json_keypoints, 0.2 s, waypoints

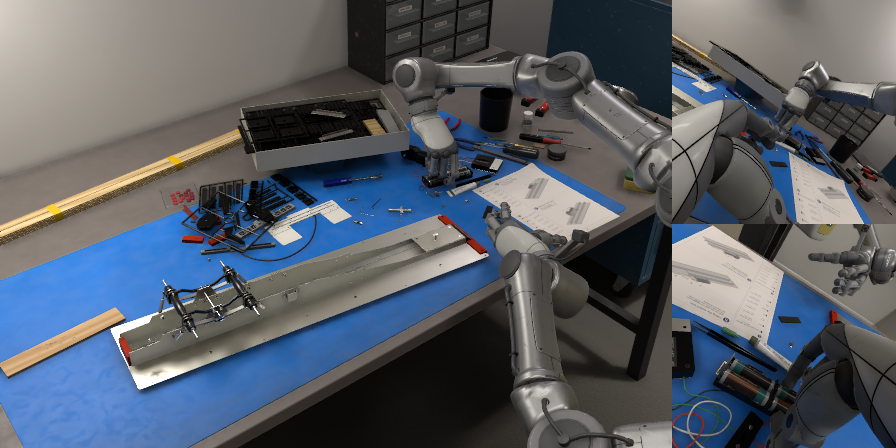R 353 -731 759, -2 0 -100, -19 98 1, 16, tips 16 28 122, 18 72 123, 7 49 67, -11 47 60. L 266 -437 826, -60 -74 -30, -73 66 -15, 104, tips 9 10 133, 25 -112 135, 6 -113 135, -11 -113 132. Camera 827 715 1696, -13 -81 -57, -98 18 -2
{"right": {"points": [354.4, -731.1, 878.9, 356.0, -748.3, 758.8, 349.1, -713.1, 759.1], "thumb": [16.0, 28.2, 121.8], "index": [18.4, 71.9, 123.4], "middle": [6.7, 48.9, 67.4], "ring": [-10.7, 47.1, 60.1]}, "left": {"points": [338.7, -348.7, 862.1, 221.0, -396.5, 816.5, 311.9, -478.3, 835.4], "thumb": [8.7, 10.1, 133.0], "index": [24.9, -112.4, 134.9], "middle": [6.5, -112.6, 135.3], "ring": [-11.4, -112.7, 131.7]}}

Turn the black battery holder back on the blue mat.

{"right": {"points": [354.4, -731.1, 878.2, 356.1, -748.8, 758.1, 349.0, -712.6, 758.3], "thumb": [16.1, 27.9, 122.1], "index": [17.9, 72.4, 123.3], "middle": [6.8, 48.5, 67.6]}, "left": {"points": [338.9, -348.9, 862.0, 221.2, -396.7, 816.4, 312.1, -478.4, 835.3], "thumb": [8.8, 9.9, 133.1], "ring": [-11.9, -112.8, 131.6]}}
